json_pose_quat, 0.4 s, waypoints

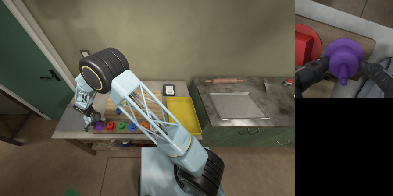R 416 607 69, 0 0 -100, -24 97 0, 49, tips 0 -37 175, 30 95 176, 0 35 178, -30 95 176. Base. Camera 16 204 924, 62 0 -78, 0 -100 0
{"arm": {"position": [0.416, 0.607, 0.069], "rotation": [0.001, 0.122, -0.992, 0.000], "gripper": 0.049, "thumb": [0.000, -0.037, 0.175], "index": [0.030, 0.095, 0.176], "middle": [0.000, 0.035, 0.178], "ring": [-0.030, 0.095, 0.176]}, "base": [0.000, 0.000, 0.000]}

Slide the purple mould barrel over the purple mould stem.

{"arm": {"position": [0.417, 0.607, 0.070], "rotation": [0.000, 0.122, -0.993, 0.000], "gripper": 0.057, "thumb": [0.000, -0.042, 0.175], "index": [0.030, 0.096, 0.176], "middle": [0.000, 0.040, 0.178]}}
